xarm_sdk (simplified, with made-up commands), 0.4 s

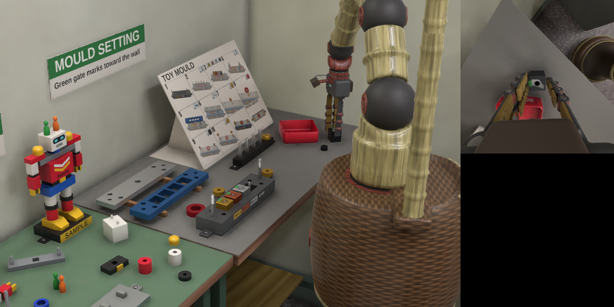R 157 -666 48, 1 0 -100, -38 92 -1, 41. Base. Camera 149 1698 1017, 14 -90 -42, -99 -15 0
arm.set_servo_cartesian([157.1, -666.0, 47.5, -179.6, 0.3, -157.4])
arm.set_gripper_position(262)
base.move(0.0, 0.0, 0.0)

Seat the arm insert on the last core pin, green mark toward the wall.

arm.set_servo_cartesian([157.3, -665.6, 51.6, -179.8, 0.2, -157.4])
arm.set_gripper_position(168)
base.move(0.1, -0.2, 0.0)
